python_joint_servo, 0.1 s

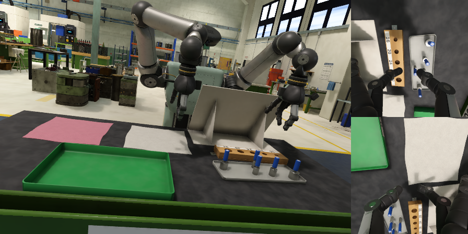R joints 144 15 -131 95 -65 55 -19, 509 -121 1034, -11 0 -99, -99 0 11, 30, tips 0 -25 145, 23 103 129, 0 23 147, -23 103 129. L joints 144 22 -143 84 -76 53 -52, 559 265 1057, -6 1 -100, 99 -9 -6, 30, tips 0 25 145, 23 -103 129, 0 -23 147, -23 -103 129. Torso joints 602. Base. Camera 1283 -252 1231, -95 15 -26, 11 98 15
right.servo_j([2.510, 0.261, -2.294, 1.662, -1.142, 0.953, -0.334])
right.gripper.move(0.030)
right.move_thumb(0.000, -0.025, 0.145)
right.move_index(0.023, 0.103, 0.129)
right.move_middle(0.000, 0.023, 0.147)
right.move_ring(-0.023, 0.103, 0.129)
left.servo_j([2.521, 0.384, -2.489, 1.463, -1.332, 0.933, -0.914])
left.gripper.move(0.030)
left.move_thumb(0.000, 0.025, 0.145)
left.move_index(0.023, -0.103, 0.129)
left.move_middle(0.000, -0.023, 0.147)
left.move_ring(-0.023, -0.103, 0.129)
torso.move(0.602)
base.move(0.000, 0.000, 0.000)

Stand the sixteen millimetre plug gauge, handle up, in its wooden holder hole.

right.move_thumb(0.000, -0.024, 0.145)
right.move_index(0.023, 0.103, 0.130)
right.move_ring(-0.023, 0.103, 0.130)
left.servo_j([2.500, 0.351, -2.481, 1.483, -1.271, 0.921, -1.048])
